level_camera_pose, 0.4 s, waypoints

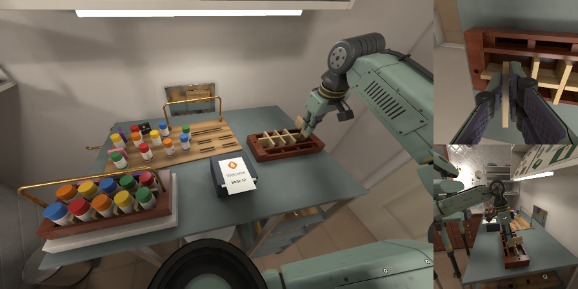R 332 309 419, 14 96 23, -96 19 -21, 7. Base. Head -8 43. Camera 420, 0 68 73, 100 0 0
R583577355514596523404519479007 B500500500 E500500

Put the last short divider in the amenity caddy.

R585579355514596523404519479000
